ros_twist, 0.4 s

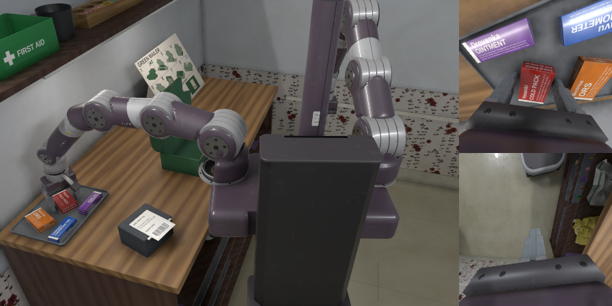R 457 -132 173, 0 0 -100, 1 100 0, 0. L 220 734 27, 12 12 -99, -71 70 0, 74. Base. Camera -746 152 908, 82 2 -57, 3 -100 -1

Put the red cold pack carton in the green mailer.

right_twist: {linear: {x: -0.001, y: 0.000, z: 0.000}, angular: {x: 0.00, y: 0.00, z: 0.00}}
right_gripper: {position: 0.000}
left_twist: {linear: {x: 0.002, y: 0.001, z: -0.004}, angular: {x: 0.00, y: 0.00, z: 0.00}}
left_gripper: {position: 0.074}
cmd_vel: {linear: {x: 0.000, y: 0.000}, angular: {z: 0.000}}
